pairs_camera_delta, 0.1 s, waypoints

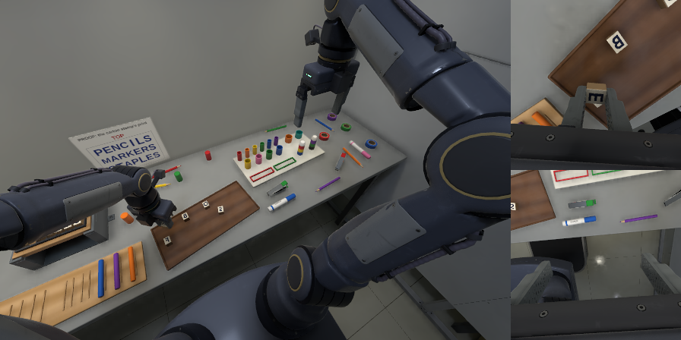R 156 -138 474, 0 65 76, 89 -35 30, 110. L -287 169 604, 0 65 76, 98 16 -13, 23. Base. Camera 648, 0 -65 -76

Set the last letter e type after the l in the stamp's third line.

R: position x=-1 y=+0 z=+0 rotation rx=+0.1 ry=+0.0 rz=+0.0 | L: position x=-68 y=-18 z=-39 rotation rx=+0.0 ry=+5.1 rz=+5.9 grip=-23 | base forward=+0 left=+0 turn_left=+0.0
